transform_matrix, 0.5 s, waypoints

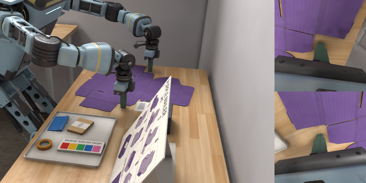R 581 -277 12, 0 -1 -100, 14 99 0, 0. L 637 153 12, 0 0 -100, 12 99 0, 0. Base. Camera 815 -1403 656, -14 88 -45, 98 18 4
right matrix: -0.990 0.140 0.005 0.581 0.140 0.990 -0.005 -0.277 -0.006 -0.005 -1.000 0.012; gripper: 0.000
left matrix: -0.993 0.120 0.000 0.637 0.120 0.993 0.004 0.153 0.001 0.004 -1.000 0.012; gripper: 0.000
base: 0.000 0.000 0.000

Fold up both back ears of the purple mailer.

right matrix: -0.990 0.139 0.007 0.583 0.139 0.990 0.000 -0.263 -0.007 0.001 -1.000 0.010
left matrix: -0.992 0.122 -0.006 0.636 0.122 0.992 0.001 0.139 0.006 0.001 -1.000 0.010
